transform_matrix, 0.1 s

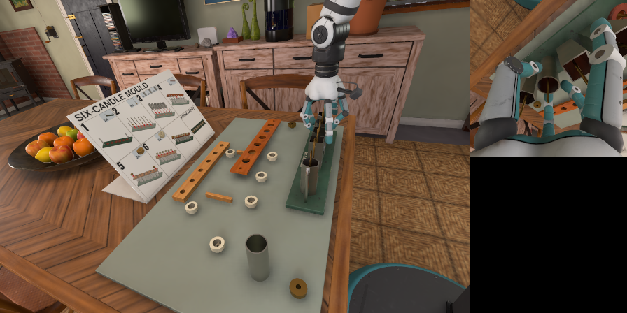R 452 -132 108, -1 0 -100, 98 18 -1, 46, tips 0 -31 146, 93 -30 143, 18 25 147, -18 25 146, -94 -30 143. Base. Camera 275 525 455, 52 -64 -56, -82 -56 -12
matrix: -0.184 0.983 -0.008 0.452 0.983 0.185 0.005 -0.132 0.006 -0.007 -1.000 0.108; gripper: 0.046; thumb: 0.000 -0.031 0.146; index: 0.093 -0.030 0.143; middle: 0.018 0.025 0.147; ring: -0.018 0.025 0.146; little: -0.094 -0.030 0.143
base: 0.000 0.000 0.000

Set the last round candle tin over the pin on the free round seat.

matrix: -0.185 0.983 -0.009 0.452 0.983 0.185 0.005 -0.132 0.006 -0.008 -1.000 0.108; gripper: 0.050; thumb: 0.000 -0.033 0.146; index: 0.108 -0.035 0.134; middle: 0.020 0.027 0.147; ring: -0.020 0.026 0.147; little: -0.107 -0.035 0.134
